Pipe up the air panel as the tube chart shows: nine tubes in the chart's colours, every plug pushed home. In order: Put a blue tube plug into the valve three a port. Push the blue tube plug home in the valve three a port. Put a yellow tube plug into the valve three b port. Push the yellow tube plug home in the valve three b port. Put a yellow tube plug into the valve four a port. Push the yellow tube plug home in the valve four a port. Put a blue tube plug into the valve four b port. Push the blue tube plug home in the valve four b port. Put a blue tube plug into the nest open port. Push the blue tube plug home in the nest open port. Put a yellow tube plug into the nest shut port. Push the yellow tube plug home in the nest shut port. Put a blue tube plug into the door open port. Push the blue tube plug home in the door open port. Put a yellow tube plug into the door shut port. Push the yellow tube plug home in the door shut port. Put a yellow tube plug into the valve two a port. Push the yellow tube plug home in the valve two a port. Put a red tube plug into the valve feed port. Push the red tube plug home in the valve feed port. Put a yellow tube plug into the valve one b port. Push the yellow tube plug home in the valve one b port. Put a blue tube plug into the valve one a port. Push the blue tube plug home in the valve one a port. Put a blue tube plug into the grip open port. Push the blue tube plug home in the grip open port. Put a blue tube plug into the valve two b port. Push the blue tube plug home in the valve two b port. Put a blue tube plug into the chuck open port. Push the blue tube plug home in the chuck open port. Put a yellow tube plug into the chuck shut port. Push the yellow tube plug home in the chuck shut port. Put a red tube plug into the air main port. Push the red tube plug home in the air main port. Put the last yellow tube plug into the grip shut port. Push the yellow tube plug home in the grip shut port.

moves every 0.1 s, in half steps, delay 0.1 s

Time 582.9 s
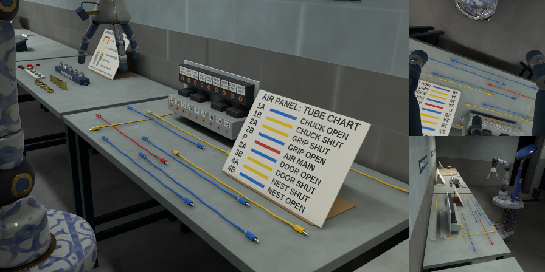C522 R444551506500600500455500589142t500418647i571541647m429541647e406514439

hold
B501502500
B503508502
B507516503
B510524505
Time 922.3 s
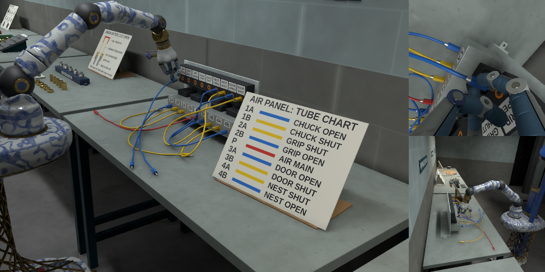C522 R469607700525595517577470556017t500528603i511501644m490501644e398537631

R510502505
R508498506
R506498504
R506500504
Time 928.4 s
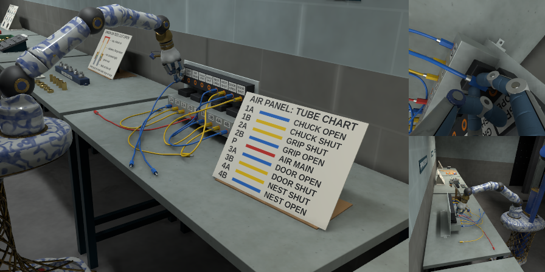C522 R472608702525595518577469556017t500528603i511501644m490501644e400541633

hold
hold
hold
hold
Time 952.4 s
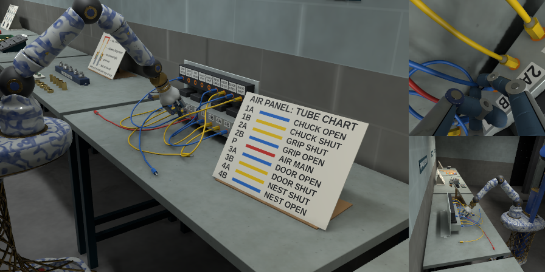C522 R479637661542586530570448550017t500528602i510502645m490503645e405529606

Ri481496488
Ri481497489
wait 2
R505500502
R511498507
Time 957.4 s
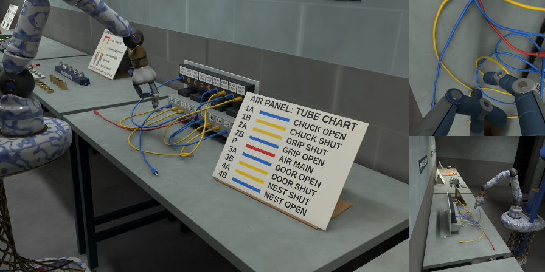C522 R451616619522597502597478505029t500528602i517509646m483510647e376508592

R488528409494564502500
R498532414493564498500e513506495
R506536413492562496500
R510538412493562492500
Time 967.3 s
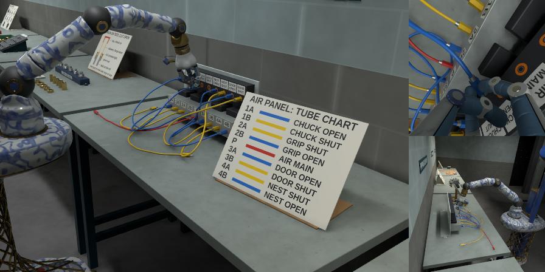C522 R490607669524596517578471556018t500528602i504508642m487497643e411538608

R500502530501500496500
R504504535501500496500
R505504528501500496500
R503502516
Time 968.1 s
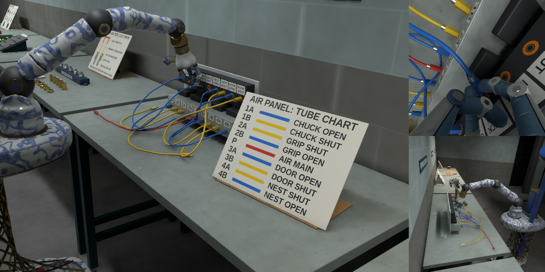C522 R491608676527595517577468556018t500528602i504508642m487497643e412541613

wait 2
R501498497
hold
R500498500
hold
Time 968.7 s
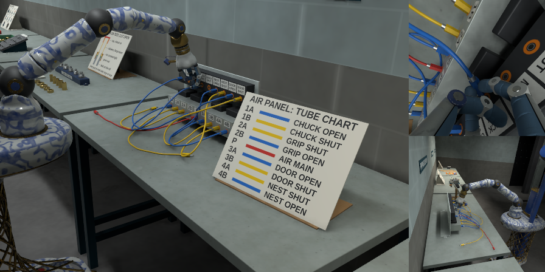C522 R491608675527595517577468556018t500528602i504508642m487497643e412541613

hold
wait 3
R500500500
hold
R503500501
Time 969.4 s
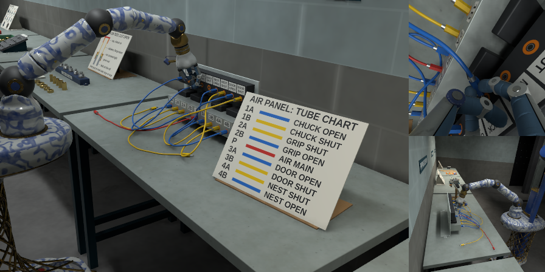C522 R491608676527595517577468556018t500528602i504508642m487497643e412541613

R503500503
R506500504
hold
R503500501
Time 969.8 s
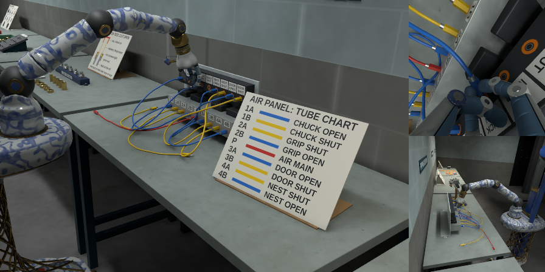C522 R491608676527595517577468556018t500528602i504508642m487496643e412542614

hold
hold
R503498497
R508496493
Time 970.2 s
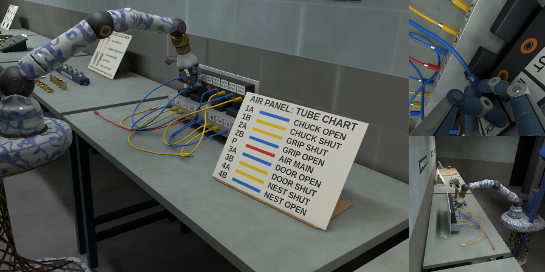C522 R492608676527595517577468556018t500528602i504508642m487496643e412542614

R509494489
R507492485
R507492483
R507492483
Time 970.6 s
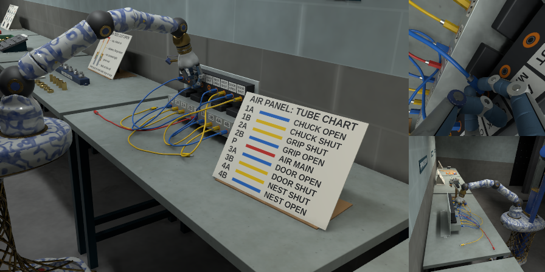C522 R493607674527595517576468556018t500528602i507505643m488496642e413542613

R507494489
R507496495
R506498500
R503500503
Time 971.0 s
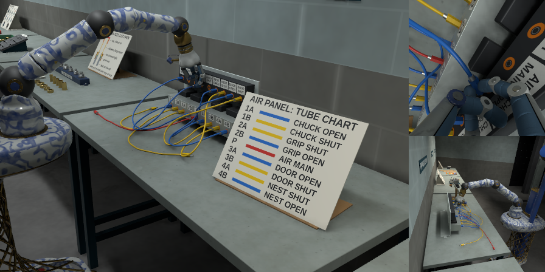C522 R494606672527595517577468556018t500528602i504508642m488495642e413542612

R503498503
R506500504
R506500506
R505500507
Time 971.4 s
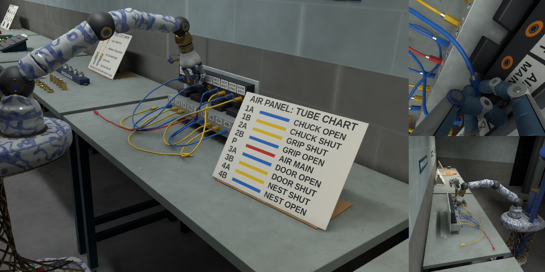C522 R495606673527595517577468556018t500528602i503510642m489494641e413543613

R503500503504500494500t500499495
R500502500509500489500t500498497
R497500497510500486500t500498497m514507496
R494500496511500488500t500500499e486466467
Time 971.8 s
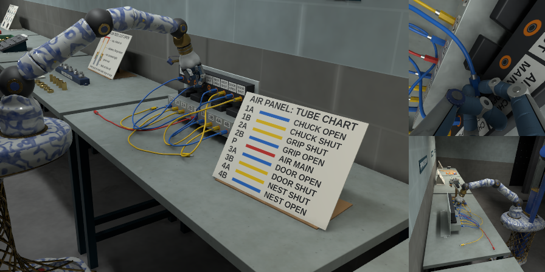C522 R495606673534592522574460554017t500526599i502510642m489493640e411539609

R495500498508500493500t500502501i487491490m513507496
Rt500502502i488489490
hold
hold
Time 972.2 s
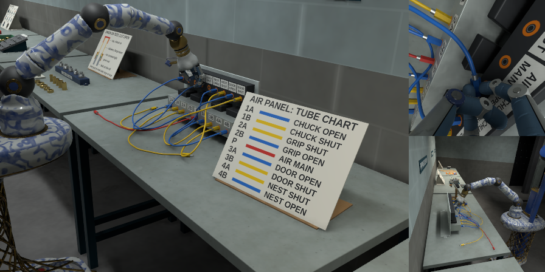C522 R495606673537590525573456552018t500528600i502511641m491492640e410536606

hold
hold
hold
hold
hold
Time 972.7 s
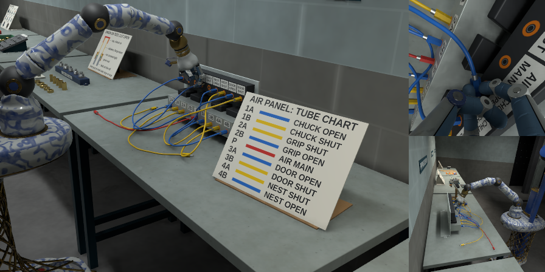C522 R495606673536590525573456552018t500528601i502511641m491492640e410536606

hold
hold
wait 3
R486494490
R469488477
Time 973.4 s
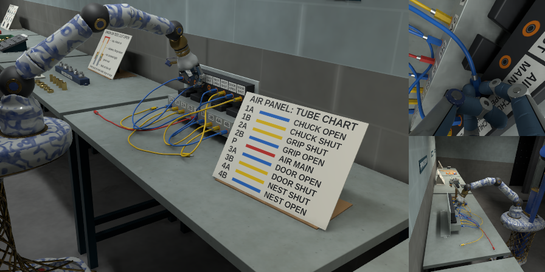C522 R495606673536590525573456552018t500528601i502511641m491492640e410536606

R444478456501506502500
R427476436499514504500
R416482417499528509500
R415488407498540511500
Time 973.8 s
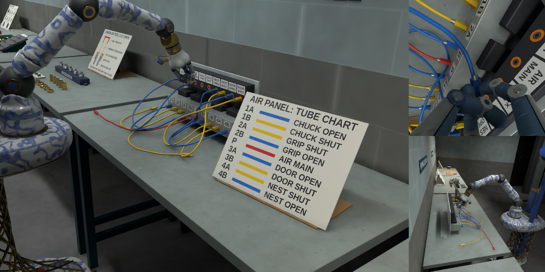C522 R485603665537590524575456549018t500528601i502511641m491492640e401525600

R417492402498546513500
R417494402498548511500
R417494402497550510500
R419496401496550508500
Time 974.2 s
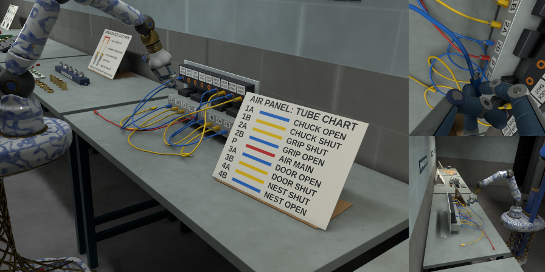C522 R467601645537592512589461524018t500528601i502511641m491492640e383512595

R428506396496552508500
R440518389496552506500
R463536386498546505500
R484550387499540504500
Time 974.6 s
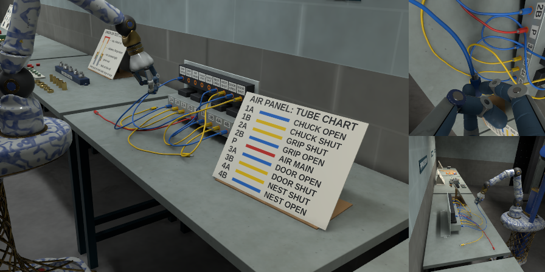C522 R453603623535594498593465491018t500528601i502511641m491492640e367506592

R504562389499536503500
R513570392496536501500
R519572396498540501500e560518483
R523572397498548501500
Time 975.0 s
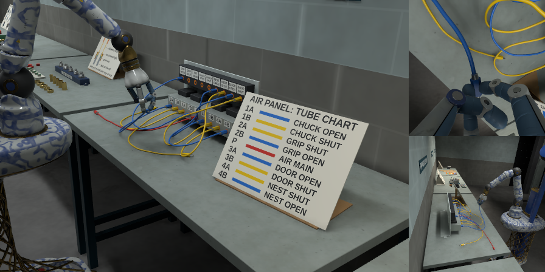C522 R452617597531594487587466463018t500528601i502511641m491492640e374508589

R525574396498558501500
R527574400497568499500
R527572406495574498500
R526572415492572494500
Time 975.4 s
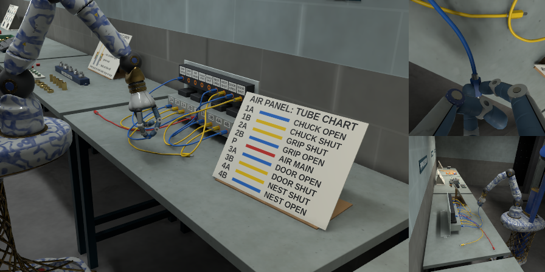C522 R457631578524594477568467434018t500528601i502511641m491492640e386513588

R518576437494550494500
R512576460494524496500
R506560481
R504540494
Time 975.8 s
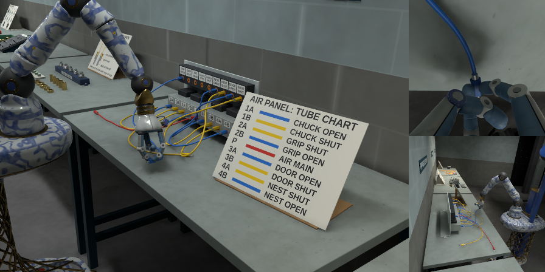C522 R460646564515593466539463416018t500528601i502511641m491492640e402524591

R500520500499500498500
hold
hold
hold
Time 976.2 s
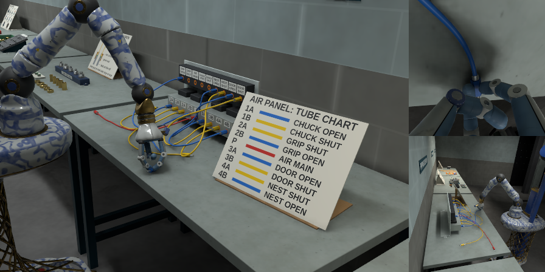C522 R461652563516593466538462416018t500528601i502511641m491492639e405527593

hold
Rt500501502i503501500m493505504
Rt500501500i509505499m491505500
Rt500500499
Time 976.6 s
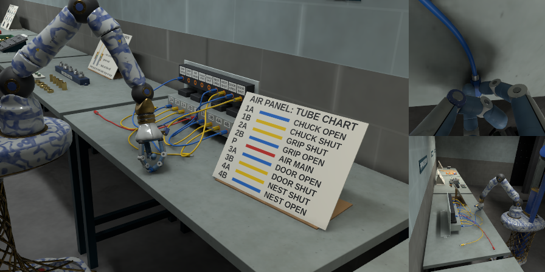C522 R461652563516593466538462416019t500528602i503512641m489493641e405527593

Ri509504499m491505499
Rt500499500i516505503m489513504
Rt500500501i514502505m490515506
Ri511500505m495513505
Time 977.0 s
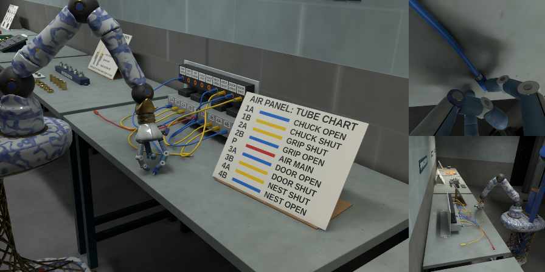C522 R461652563516593466538462416030t500528600i513516641m479500641e405527593

Rt500501501i505498503m499507503
Rt500500501i502498502
Ri500498501m501502501
hold
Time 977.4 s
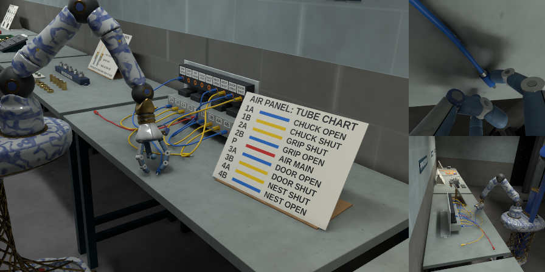C522 R461652563516593466538462416042t500529602i525516646m474513646e405527593

hold
hold
R500486500i500499500
R502470495
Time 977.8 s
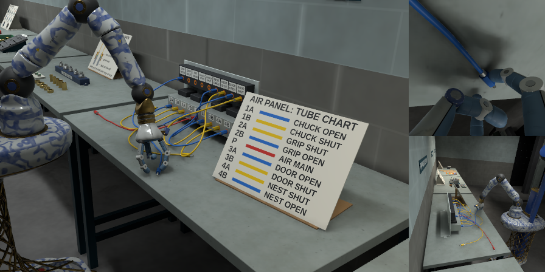C522 R461652563516593466538462416041t500528602i524515646m475514646e405527593

R508456480e479478469
R513454470
R514464468
R510480475
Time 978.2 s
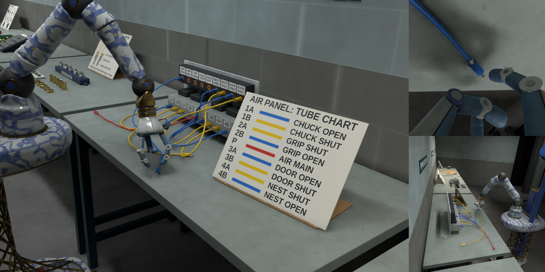C522 R463643559516593466538462416041t500528602i525514646m475514646e401523587

R506492487
hold
hold
hold
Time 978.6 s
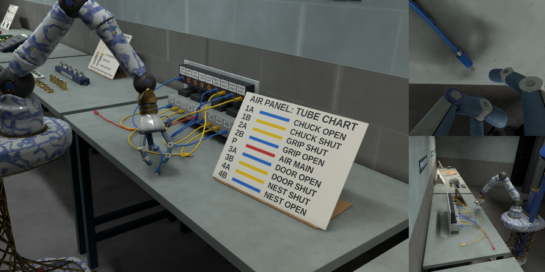C522 R464641556516593466538462416041t500528602i525514646m475514646e401523586

Ri492496500m508495500
hold
Ri493496500m507496500
hold
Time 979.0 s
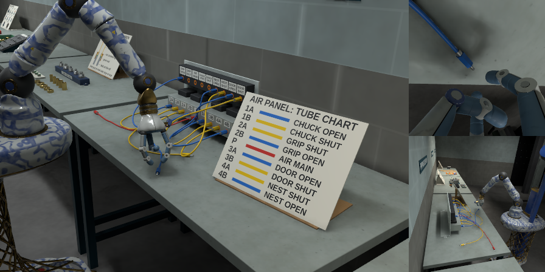C522 R464641556516593466538462416032t500528602i519511647m481511647e401523586

hold
hold
hold
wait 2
R501500502498506501500
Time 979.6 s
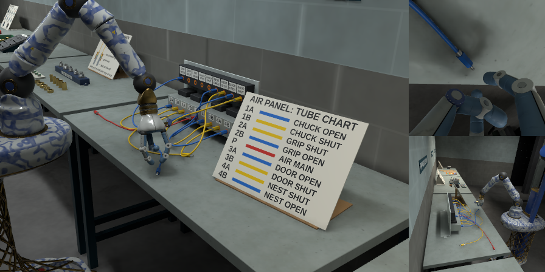C522 R464641556516593466538462416028t500528602i517510646m483509647e401523586

R502502506494514500500
R505506513485524501500
R506508517478532499500
R507510521475536496500
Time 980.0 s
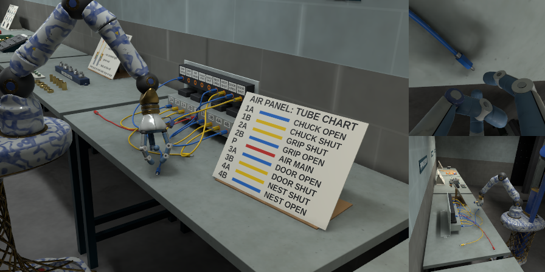C522 R464642557512591460530458414028t500528602i517510646m483509647e403525590

R505510520473538497500
R505510520473536495500
R506508517477530493500
R504506511483520495500
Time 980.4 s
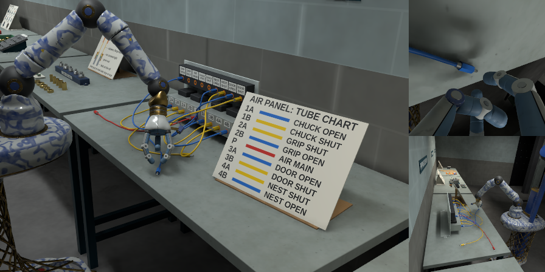C522 R465644561501582443506443418028t500528602i517509646m483509647e409533604

R502504506489512498500
R501502502493506498500
hold
hold
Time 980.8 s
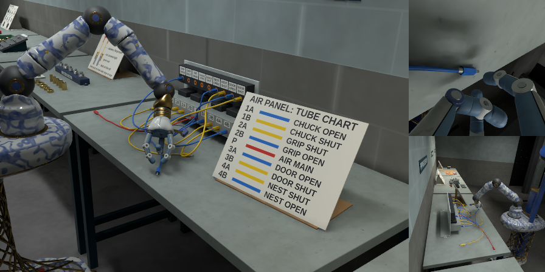C522 R465645563497576436496436424028t500528602i517509646m483509647e411538610

hold
R498510501517498500500
R497520503534498499500
R499526503542498498500
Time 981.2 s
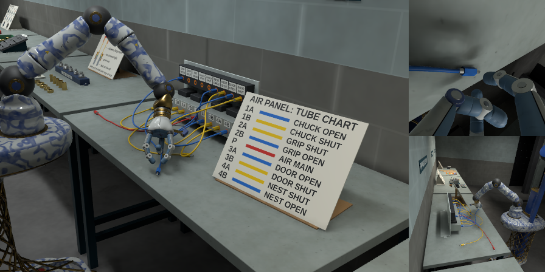C522 R465646563497579439497439421028t500528602i517509646m483509647e411538608

R501528502540498499500
R501526502529498498500
R500518500
R500508500506500498500
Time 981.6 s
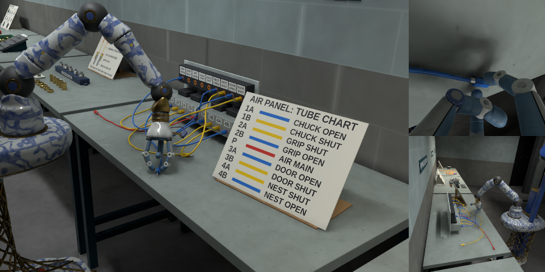C522 R465651564498592460497460408028t500528602i517509646m483509647e412534595

hold
hold
R500500500
Ri492495500m508495500
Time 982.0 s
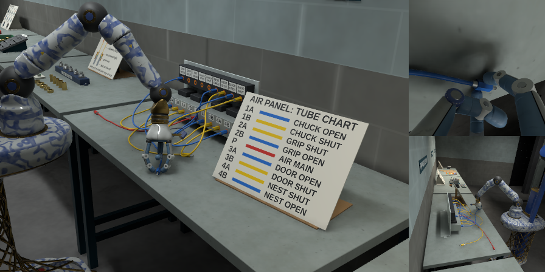C522 R465653564499593462497462407028t500528602i517509646m483510647e412534594

Ri483490491m505497500
Ri482490489m518489489
Ri482490488m517490488
Ri481494487
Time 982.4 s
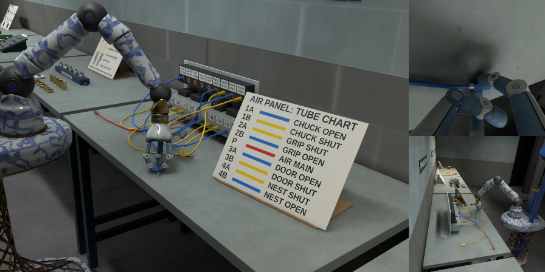C522 R465652564499593462497462407019t500528602i510501643m486506646e412534594

Ri479499487
Ri479501488m517495491
Rt500500499i480502489
Ri481502490
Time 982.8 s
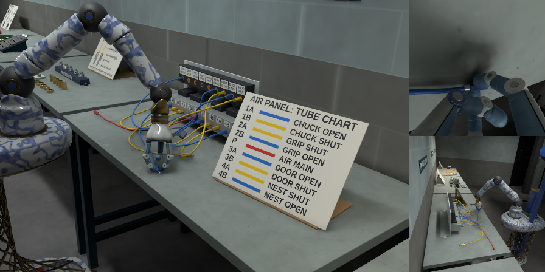C522 R465652564499593462497462407018t500528602i508498641m486504645e412534594

Rt500500499m518494491
hold
hold
R500484500e492492490
R499464503
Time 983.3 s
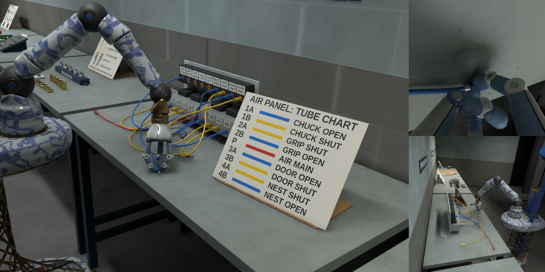C522 R465652564499593462497462407018t500528601i508498641m486504645e412534594

R492440513503494501500
R487428530503482503500
R483434536506460504500
R481450538510440503500
